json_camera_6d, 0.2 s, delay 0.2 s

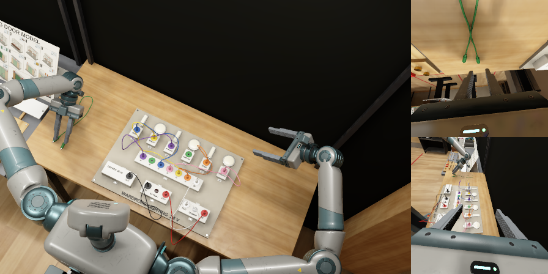R 215 16 1531, -72 -20 66, 57 -72 40, 100. L -616 8 1797, -29 90 34, 95 31 -3, 36. Base. Camera 1751, 11 -42 -90
{"right": {"position": [0.215, 0.016, 1.531], "rotation": [-0.394, -0.666, -0.633, 0.570, -0.718, 0.400], "gripper": 0.100}, "left": {"position": [-0.616, 0.008, 1.797], "rotation": [0.134, -0.311, 0.941, 0.949, 0.315, -0.031], "gripper": 0.036}, "base": [0.000, 0.000, 0.000]}

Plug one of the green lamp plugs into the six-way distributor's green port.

{"right": {"position": [0.215, 0.016, 1.531], "rotation": [-0.394, -0.666, -0.634, 0.570, -0.718, 0.400], "gripper": 0.100}, "left": {"position": [-0.619, 0.020, 1.823], "rotation": [0.134, -0.310, 0.941, 0.949, 0.314, -0.031], "gripper": 0.025}, "base": [0.000, 0.000, 0.000]}
